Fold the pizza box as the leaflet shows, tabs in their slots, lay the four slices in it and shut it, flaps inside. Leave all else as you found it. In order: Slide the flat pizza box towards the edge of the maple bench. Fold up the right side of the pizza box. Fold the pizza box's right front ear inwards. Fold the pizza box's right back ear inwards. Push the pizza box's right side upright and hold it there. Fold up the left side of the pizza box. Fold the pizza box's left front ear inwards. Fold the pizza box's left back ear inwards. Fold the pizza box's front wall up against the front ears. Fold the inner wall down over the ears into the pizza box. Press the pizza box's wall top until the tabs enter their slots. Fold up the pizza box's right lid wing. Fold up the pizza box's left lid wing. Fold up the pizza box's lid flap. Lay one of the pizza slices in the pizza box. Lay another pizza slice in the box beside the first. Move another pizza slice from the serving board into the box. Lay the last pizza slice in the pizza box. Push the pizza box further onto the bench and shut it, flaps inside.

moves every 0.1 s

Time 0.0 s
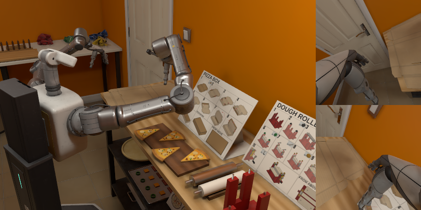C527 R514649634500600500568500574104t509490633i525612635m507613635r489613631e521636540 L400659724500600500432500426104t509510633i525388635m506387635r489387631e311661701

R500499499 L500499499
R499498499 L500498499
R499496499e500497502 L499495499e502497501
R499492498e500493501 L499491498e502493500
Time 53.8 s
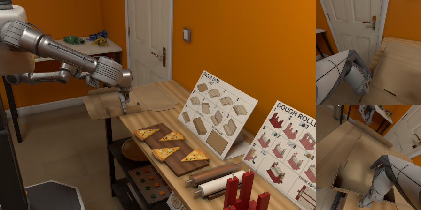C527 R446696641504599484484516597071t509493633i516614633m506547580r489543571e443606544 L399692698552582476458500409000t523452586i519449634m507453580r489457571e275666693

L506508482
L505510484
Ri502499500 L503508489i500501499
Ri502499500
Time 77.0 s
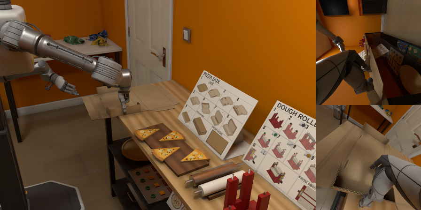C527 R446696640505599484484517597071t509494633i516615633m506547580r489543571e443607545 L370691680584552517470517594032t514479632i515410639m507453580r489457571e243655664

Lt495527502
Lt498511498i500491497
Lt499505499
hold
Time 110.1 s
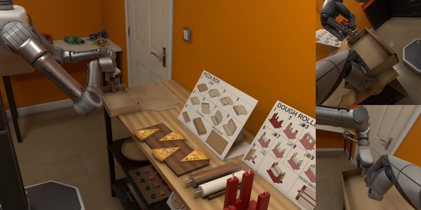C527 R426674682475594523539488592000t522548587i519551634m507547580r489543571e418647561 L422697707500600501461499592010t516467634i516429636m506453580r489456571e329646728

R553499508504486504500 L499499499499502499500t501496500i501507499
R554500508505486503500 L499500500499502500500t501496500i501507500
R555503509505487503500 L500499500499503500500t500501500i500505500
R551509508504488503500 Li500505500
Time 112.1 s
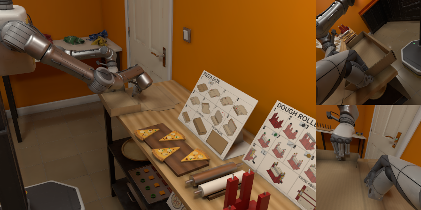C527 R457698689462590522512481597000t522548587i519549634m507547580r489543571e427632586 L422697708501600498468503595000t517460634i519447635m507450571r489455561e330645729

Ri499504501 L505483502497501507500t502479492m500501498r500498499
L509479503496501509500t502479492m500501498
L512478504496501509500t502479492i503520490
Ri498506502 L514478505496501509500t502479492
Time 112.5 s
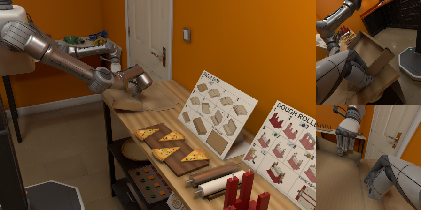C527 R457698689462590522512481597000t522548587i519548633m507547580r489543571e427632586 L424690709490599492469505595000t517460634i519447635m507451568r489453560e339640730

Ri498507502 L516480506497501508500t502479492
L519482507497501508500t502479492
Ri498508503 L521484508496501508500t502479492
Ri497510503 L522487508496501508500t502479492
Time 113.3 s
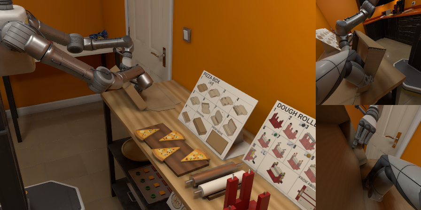C527 R458698689461590522512481598000t522547587i519549633m507547580r489543571e427632586 L435681714471594483470508595000t517461634i518447634m507451568r489453560e363625725

R496511496 L486504493504500493500t502478492
L481507491504500492500t502478492
Ri498507502 L481509491504499492500t502478491
L483511492503499492500t502478491
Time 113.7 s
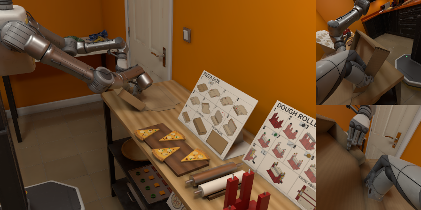C527 R457698689462590522512481597000t522547587i519549633m507547580r489543571e427632586 L429684711481597489470505595000t517461634i518447634m507451568r489453560e349633729

R497509496 L484511492503499492500t502478491
R497502496 L489507494t502478491
R499493495498501500500 L494503496501500498500t502478492
R503484494498506500500i498508502 L495505497501500498500t502479492
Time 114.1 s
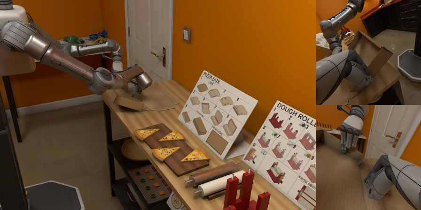C527 R457698688462590521512483598000t522547587i519552634m507547580r489543571e427633584 L425688709488599492470505595000t517460634i518447635m507451568r489453560e341638730

R506478493497510499500i499504501 L493510496502499496500t502479492i504520490
R506478490496514499500i500501500 L490513495502499494500t502479492
R507479490495517499500 L490514496503500494500t501479492
R508481490495518500500e505496481 L492515497503500494500t501479492
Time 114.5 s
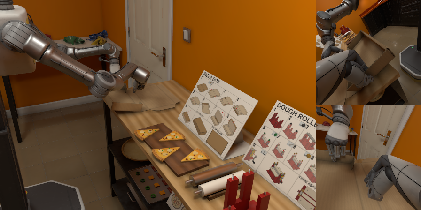C527 R461689685467592522531488594000t522547587i519550634m507547580r489543571e430632573 L423693708496600495469503595000t517460634i518447635m507451568r489453560e334642730

R509483490495518500500i500502501 L494514497502499494500t501484494i503515493
R509485490495518499500 L496510498502498497500t500495498i501505498
R509485491495518499500 L498504498502497499500t500501500i500499500
R509484491495518499500 L500500499502497500500
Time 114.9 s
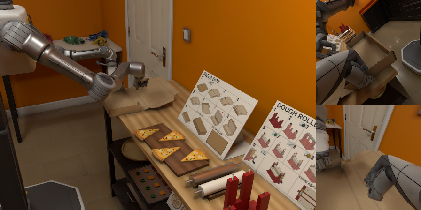C527 R465682682474594523554495584000t522548587i519552635m507547580r489543571e430633567 L421697708501600498467502594000t517461634i518445635m507451568r489453560e329645729

R510484490495518499500 L499499498501497501500t500501500
R510484490494518499500 L499499499502497501500i500499500
R510484490494519500500 L499497499502497501500t500501500
R509484490494519500500 L499488499t499505500i499494500m500500501r500501501
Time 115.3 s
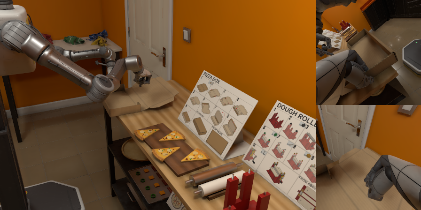C527 R470676678480596522574500567000t522548587i519552635m507547580r489543571e429635566 L421697708500600501463499593000t516463634i518444635m507451568r489453560e328645729

R508485491495517499500 L499477498501498500500t498509500i498488500m500502504r500502505
R505490494496510499500 L500470498i498486500m500503506r500503507
R501496497498504500500 L502469496501499500500t500499500i499495500m500500506r500503507
L507467492t500499500i500497500m500500503r500501506
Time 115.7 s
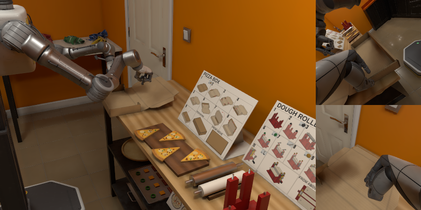C527 R473672676484597520584502554000t522548587i519552635m507547580r489543571e429635568 L422686707500600502461498592011t515470634i516432635m507453574r489456567e329643731

L513464487500499501500t500503500i500496500m500500502r500500504
L517463483t499506500i500494500m500500502
L518465481500499500500t499504500m500500502
L512478487t500501500m500500502r500500501
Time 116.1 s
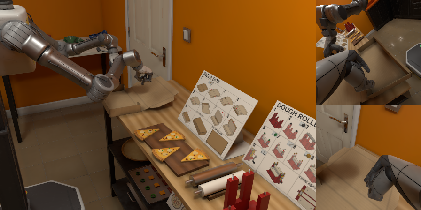C527 R473672675484597520584503554000t522548587i519552635m507547580r489543571e429635568 L428672701499600502460498591017t515473634i517427635m507453576r489456571e337639732

L504491495m500500502
Lm500500502
Lm500500502
Lm500500502
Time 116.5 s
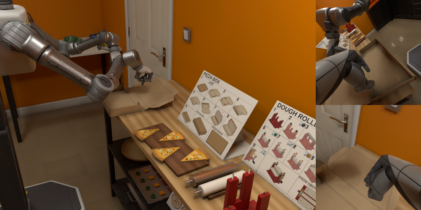C527 R473672676484597520584503554000t522548587i519552635m507547580r489543571e429635568 L430669700499600502459498591017t515473634i517426635m507453579r489456571e338638732

hold
R500500499
hold
L499499499
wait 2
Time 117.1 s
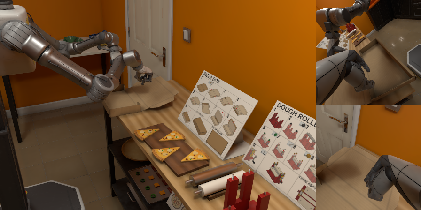C527 R473672676484597520584503554000t522548587i519552635m507547580r489543571e429635568 L430669700499600502459498591017t515473634i517426635m507453580r489456571e338638732

Lt500497500i499496501m500500501
Lt503484500i499477501m499500515r500501507
Lt508456492i501446490m497468549r499493534
Lt513435475i509435477m496412548r495450557
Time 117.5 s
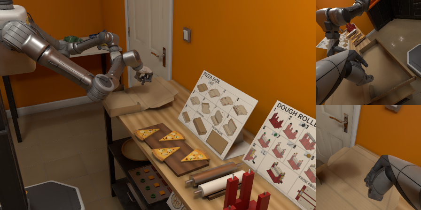C527 R473672676484597520584503554000t522548587i519552635m507547580r489543571e429635568 L430669700499600502459498591015t519446632i516389633m505442615r487456593e338638732

Lt513438466i512444470m497390517r493394531
Lt508463474i510471480m501416486r493401504
Lt503487489i506487488
Lt500499499i501500501m502492494r499486491
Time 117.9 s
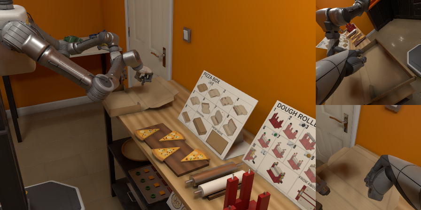C527 R473672675484597520584503554000t522548587i519552635m507547580r489543571e429635568 L430669700499600502459498591039t530398604i528347607m505341616r481351613e338638732

Lt498508503i494524519m500523514r500507505
Lt496523498i489559532m499575516r502548518
Lt494542488i491587525m501605481r506593496
Lt494546483i497576509m502584451r507592457
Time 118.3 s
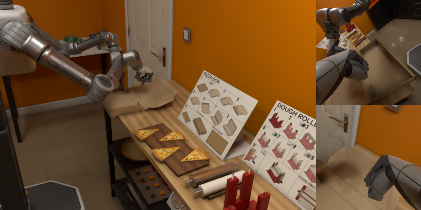C527 R473672676484597520584503554000t522548587i519552635m507547580r489543571e429635568 L430669700499600502459498591000t525429602i517413639m504434620r486424624e338638732

Lt496533485i501545498m503539450r505556443
Li501517497
Lt500503496i500503499m500501492r501501487
Lt500502498i500503499r500500496
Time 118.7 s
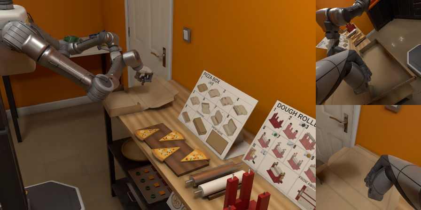C527 R473672676484597520584503554000t522548587i519552635m507547580r489543571e429635568 L430669700499600502459498591000t523451588i518443636m506453581r489457573e338638732

R502499496500503499500 L503499498499496500500i500503499m500500499
R507500490500508498500 L511500496496489501500i500503499r500500499
R510500486500511498500 L517500494494483501500t500501500i500503500
R512500485500513497500e498503498 L518500493494481501500
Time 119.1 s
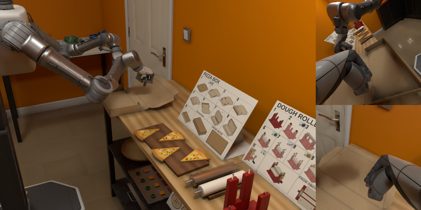C527 R477672672489597522590501544000t522548587i519552635m507547580r489543571e427636567 L435670699498600496444502583000t523452586i518447635m507453580r489457571e340639730

R512500485499514497500 L518500494494481501500
R511500485499514497500 L518501494493481501500
R511499485500513497500 L518500494493481500500
R512499486500513497500 L518500494494481500500e506512482
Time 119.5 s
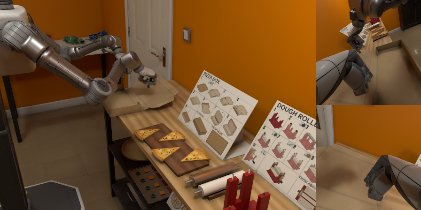C527 R482673666497597523597497525000t522548587i519552635m507547580r489543571e426638566 L443670696499599485424508565000t522452587i519449634m507453580r489457571e341643724

R512500485499513497500 L518500494494481501500
R511501486499513497500 L518501494494481501500
R511501486499513497500 L517501494494481501500
R511500486500513498500 L517501494494481500500
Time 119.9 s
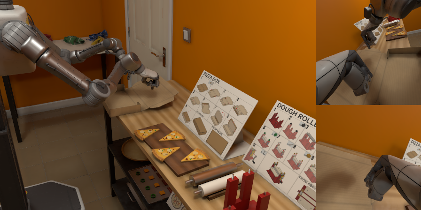C527 R488673660505598522600494507000t522548587i519552635m507547580r489543571e424640566 L451671694502597476409511541000t522452587i519449634m507453580r489457571e343647717

R511499486500513497500 L517500494494481500500
R512500485499514497500 L517500493494481501500
R512500486499514497500e501498507 L518500493494481501500
R512499486499513497500 L518501494495481500500
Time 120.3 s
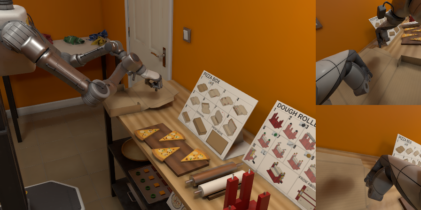C527 R494673654512597520599490487000t522548587i519552635m507547580r489543571e423641568 L459671691507595468402512514000t522452587i519449634m507453580r489457571e346651709

R512500486499513497500 L518501494495481500500
R511500487500513497500 L517500493494481501500e509503483
R511500486500514497500 L517500493494481501500e508499493
R512499486499514497500 L517500494494481501500e507496499
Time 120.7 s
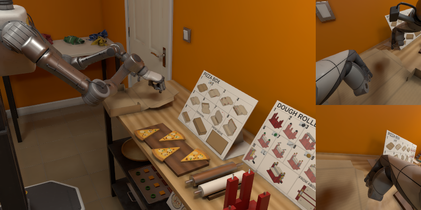C527 R499674648519597517594487468000t522548587i519552635m507547580r489543571e423641570 L467672689515592463402510486000t522452587i519449634m507453580r489457571e349653703

R512500486499513497500 L518502494494480501500e509495499
R512501486499513497500 L519503494494481500500e511494498
R511508484499512498500 L524511498495484500500e516491497
R511517482500509498500 L532522505497490500500e524483500
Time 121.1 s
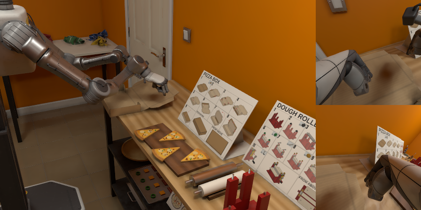C527 R505676642525596512586483453000t522548587i519552635m507547580r489543571e423641573 L477675688523589460408507462000t522452587i519450634m507453580r489457571e353650703

R508519484500505499500 L529524508499494500500e523483500
R504511491 L515513506e513490499
R499501497
L497497500500500499500
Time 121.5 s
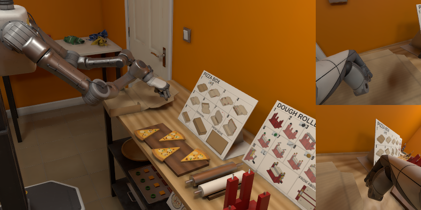C527 R507681639526596511585483450000t522548587i519552635m507547580r489543571e422642572 L483681690524589461409506459000t522452587i519450634m507453580r489457571e359646703

hold
L499499500
hold
hold
